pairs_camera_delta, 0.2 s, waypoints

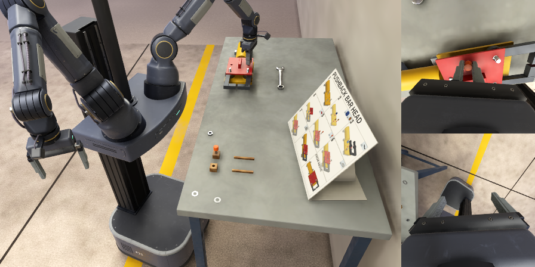R -390 102 899, 7 76 65, -96 22 -16, 110. L 252 -377 1635, 7 75 65, -43 61 -66, 18. Base. Camera 1712, -7 -76 -65

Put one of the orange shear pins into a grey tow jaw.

R: position x=+0 y=+0 z=+0 rotation rx=-0.1 ry=-0.4 rz=+0.0 | L: position x=+0 y=+3 z=+3 grip=-18 | base forward=+0 left=+0 turn_left=+0.0
